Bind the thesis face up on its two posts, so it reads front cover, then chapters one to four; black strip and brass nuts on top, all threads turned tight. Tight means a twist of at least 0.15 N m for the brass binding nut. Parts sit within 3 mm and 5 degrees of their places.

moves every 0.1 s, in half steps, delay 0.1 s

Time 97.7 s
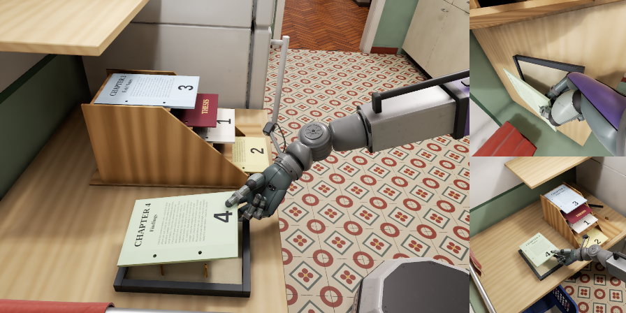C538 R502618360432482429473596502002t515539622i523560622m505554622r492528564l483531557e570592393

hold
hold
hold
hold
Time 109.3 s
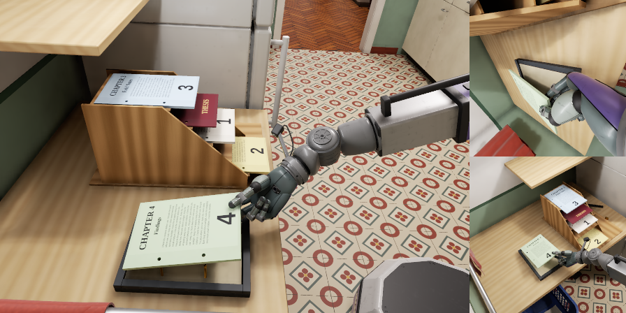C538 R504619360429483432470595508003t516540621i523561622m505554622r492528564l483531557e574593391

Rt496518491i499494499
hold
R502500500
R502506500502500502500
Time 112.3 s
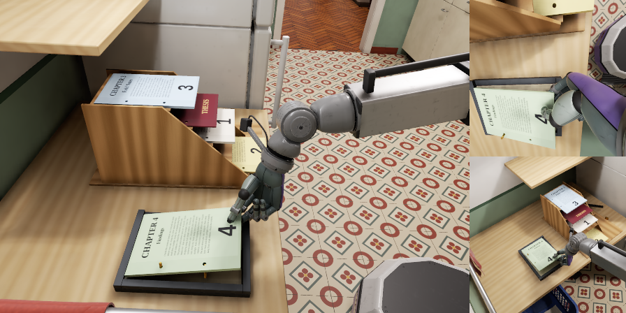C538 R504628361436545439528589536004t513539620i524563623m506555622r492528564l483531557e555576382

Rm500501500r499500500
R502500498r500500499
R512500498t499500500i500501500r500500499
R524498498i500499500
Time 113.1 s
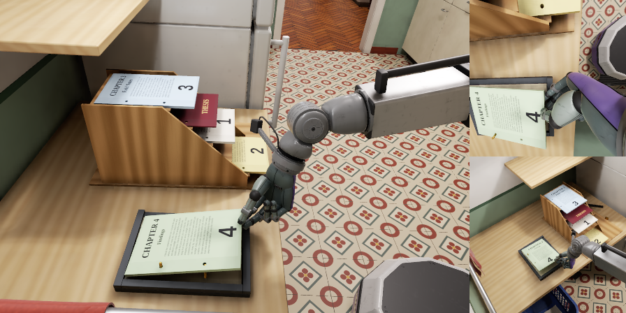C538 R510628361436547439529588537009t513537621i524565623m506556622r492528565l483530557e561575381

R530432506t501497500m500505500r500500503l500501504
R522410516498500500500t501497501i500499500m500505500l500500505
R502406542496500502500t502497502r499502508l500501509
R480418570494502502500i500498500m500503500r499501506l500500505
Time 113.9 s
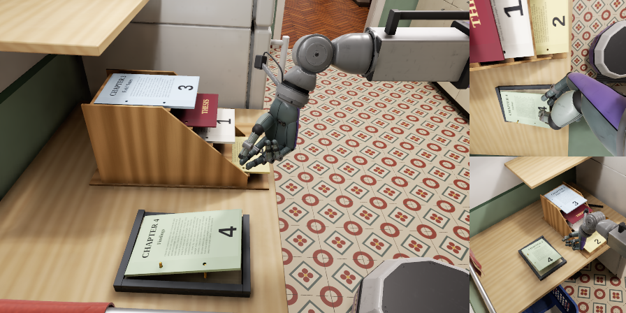C538 R508600380434542437528591532017t515532622i524564623m506564623r492530575l482531565e562554398

R454444598492504504500r500501503l500501505
R454444598492504504500
R456454600492504504500
R462464600494502504500
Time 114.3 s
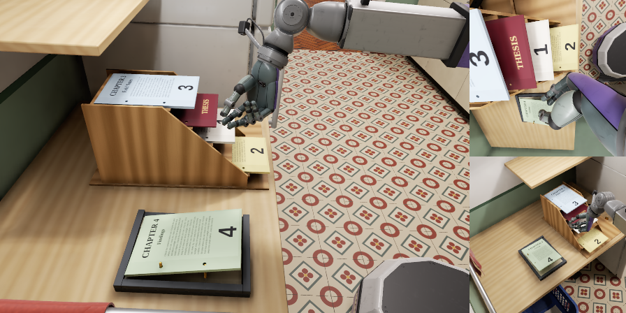C538 R498589399432537436526593526017t515532622i524563623m506564623r492531578l482532570e554546416

R470478600
R474490598498502502500
R478500594
R482504588
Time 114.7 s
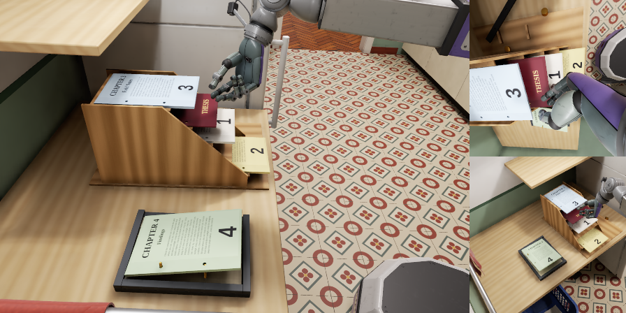C538 R492586419431534436525594523017t515532622i524563623m506564623r492531579l482532570e547543434

R490504570
R494502548
R498500522
hold
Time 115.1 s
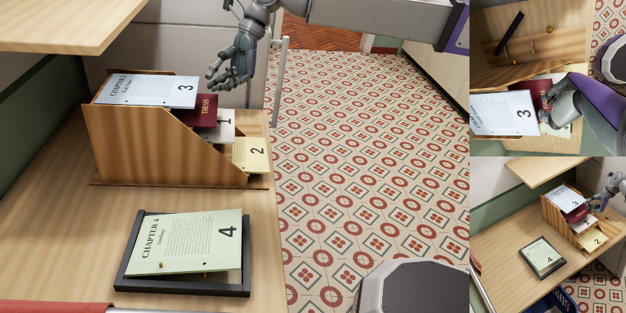C538 R489587432431534436525594523017t515532622i524563623m506564623r492531579l482532570e543544446

hold
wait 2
R494500500
R482504500
R470506498
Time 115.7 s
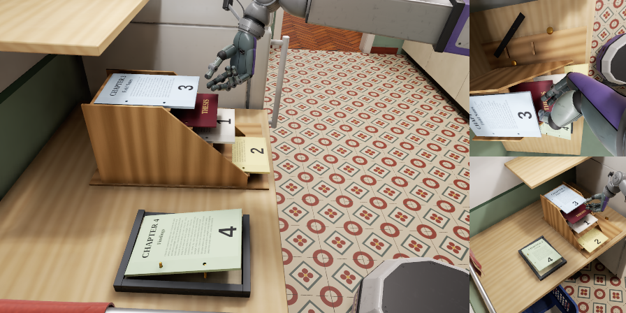C538 R488587432431534437525594523017t515532622i524563623m506564623r492531579l482532570e543544447

R462506498
R460504500
R464500500t500502500i500499500m500497500
R470496500t500506500i500496500m500494500
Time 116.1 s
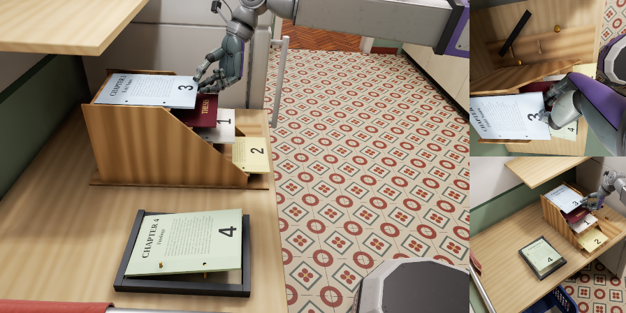C538 R481589432431534436525594523017t515532622i524563623m506564623r492531579l482532570e535546447

R478496500i500495499
R488496500t500505500i499500500m500494500
Rt500500499m500494499
Ri500502500m500494499
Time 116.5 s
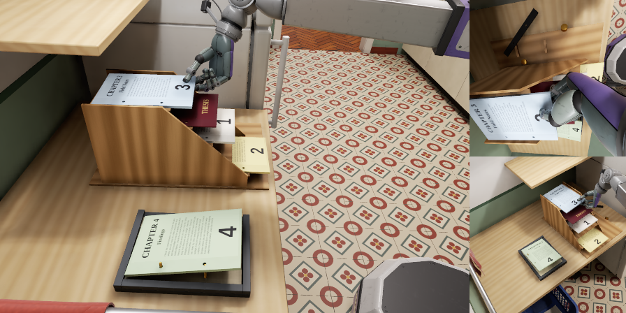C538 R476589432431534436525594523008t514536623i524561623m506557623r492531579l482532570e530546447

Rt501506498i500497500m500498499r500500499
Rt502514495i499494498m500496497r500499496l501499498
R504496502t503520492i499491498m499493495l501499496
R514494502i499492498m499490495r500499496
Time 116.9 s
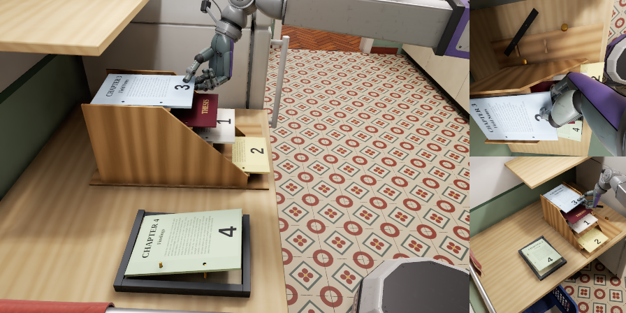C538 R476589432431534437525594523005t515538621i523561622m506556623r492531578l482532570e530546447

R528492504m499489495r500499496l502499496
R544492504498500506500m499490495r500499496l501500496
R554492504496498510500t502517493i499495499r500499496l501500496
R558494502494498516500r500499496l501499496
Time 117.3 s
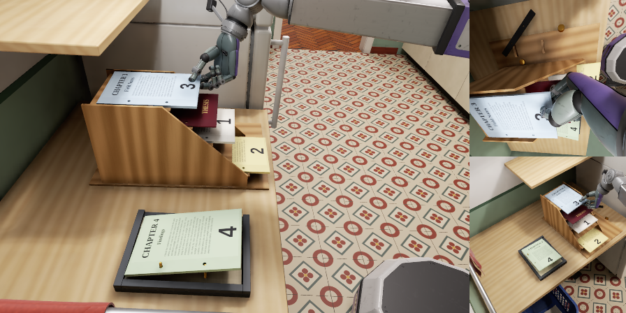C538 R480588432430533436524595522003t515539621i523558622m506556623r492530573l484531564e535545447

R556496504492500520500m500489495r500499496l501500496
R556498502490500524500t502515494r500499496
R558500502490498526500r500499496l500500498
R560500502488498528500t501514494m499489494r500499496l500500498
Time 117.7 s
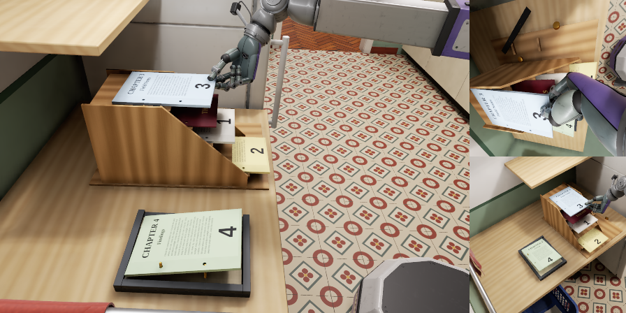C538 R491587432427519435511598517001t515541621i523558622m506556623r492529569l484531559e551550449

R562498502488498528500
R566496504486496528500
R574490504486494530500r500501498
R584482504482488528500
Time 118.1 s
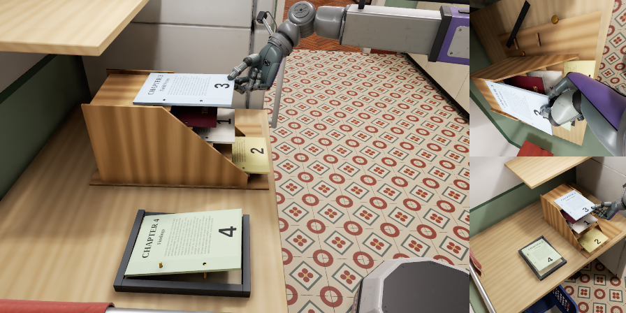C538 R502586432426500433491599509001t516540621i523558622m507555622r492528566l484531557e568557451

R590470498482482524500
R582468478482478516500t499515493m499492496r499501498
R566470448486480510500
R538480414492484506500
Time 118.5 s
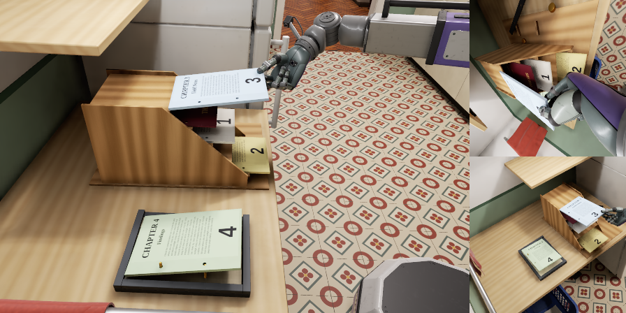C538 R519581431434480427475597496002t516539622i523558622m506554622r492529565l483531557e584562454

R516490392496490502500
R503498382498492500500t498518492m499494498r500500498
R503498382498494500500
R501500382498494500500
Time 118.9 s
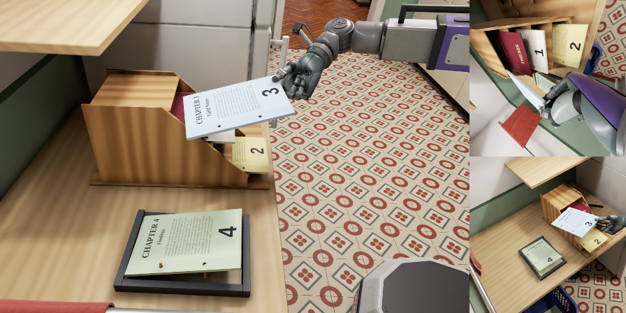C538 R524579411441476423474596491002t517538622i523558622m506553621r492529565l483531556e587562440

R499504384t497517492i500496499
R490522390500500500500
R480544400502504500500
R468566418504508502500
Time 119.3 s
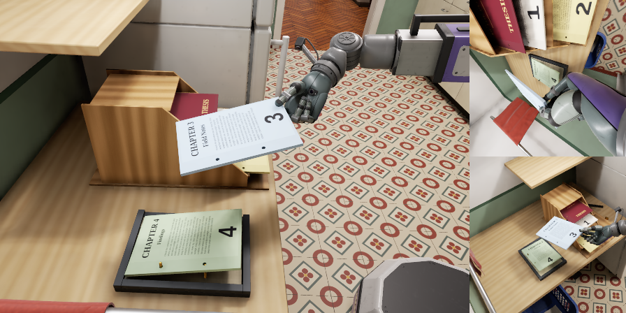C538 R523581387442476422475596490002t516538622i523558622m505553622r492529564l483531556e587563422

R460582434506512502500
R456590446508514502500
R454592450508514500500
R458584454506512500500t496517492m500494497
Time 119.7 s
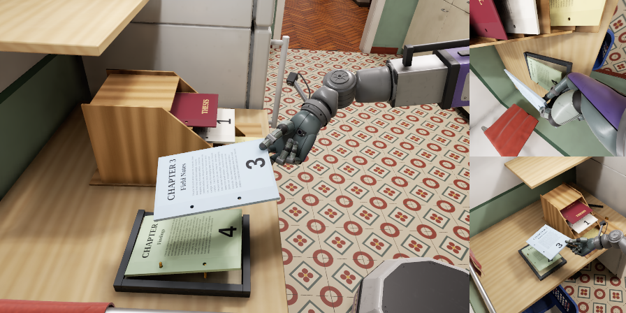C538 R515596373437478425473596495003t516538622i523558622m505553622r492529564l483531556e582575407

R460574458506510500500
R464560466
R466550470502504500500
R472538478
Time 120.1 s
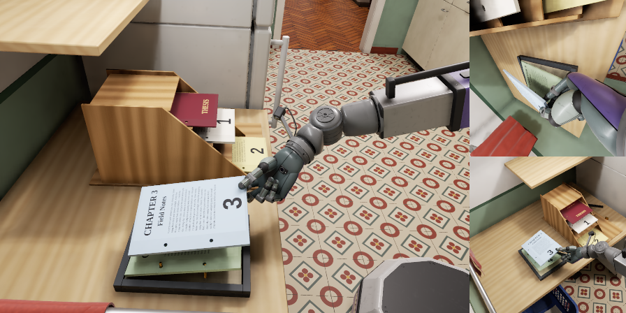C538 R507612364433481429472596500003t515538622i523558622m506554622r492529564l483531556e575587397

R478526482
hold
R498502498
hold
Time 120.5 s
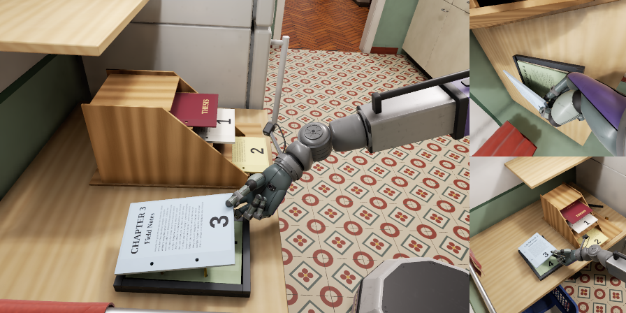C538 R502618360432481429473596501003t515538622i523558622m506554622r492529564l483531556e570593393

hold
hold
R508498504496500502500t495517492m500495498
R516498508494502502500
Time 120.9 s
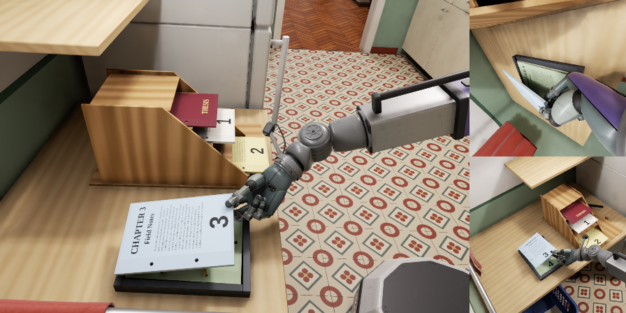C538 R502618360432482429473596501003t515538622i523558622m506554622r492529564l483531556e570593393

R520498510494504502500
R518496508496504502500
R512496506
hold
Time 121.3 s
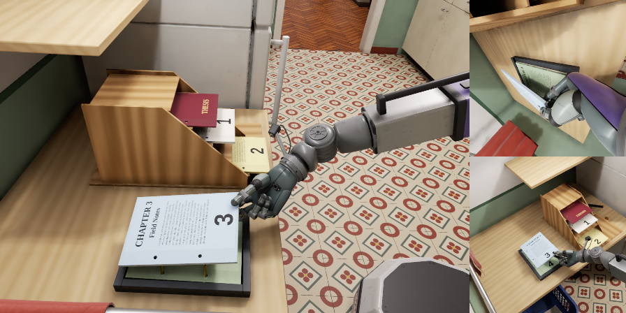C538 R505618361431479431472596499003t514538622i523558622m506554622r492529564l483531556e573594394

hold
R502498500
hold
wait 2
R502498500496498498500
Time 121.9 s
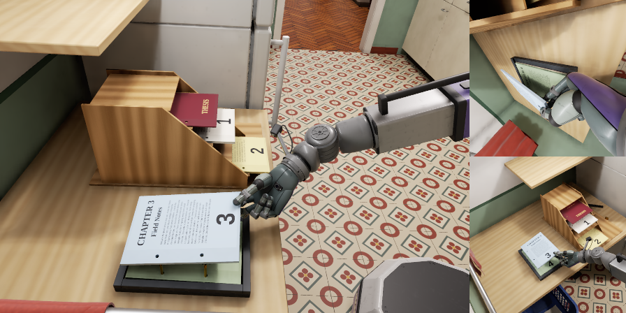C538 R505618362430479431472596498003t514538622i523558622m506554622r492529564l483531556e574594394

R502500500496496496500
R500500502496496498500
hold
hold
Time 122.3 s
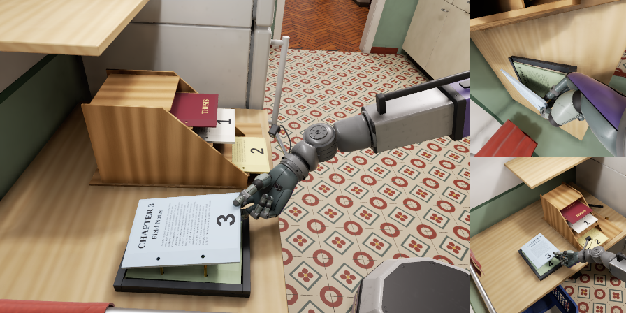C538 R505619362431479431474597496003t514538622i523558622m506554622r492529564l483531556e573594395

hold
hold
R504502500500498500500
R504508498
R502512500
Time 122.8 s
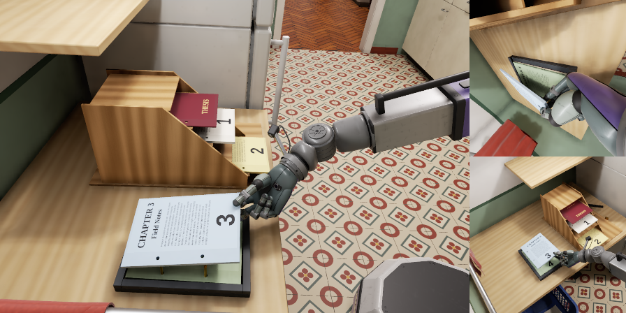C538 R505619361432479430475597496003t514538622i523558622m506555622r492529564l483531556e573594396

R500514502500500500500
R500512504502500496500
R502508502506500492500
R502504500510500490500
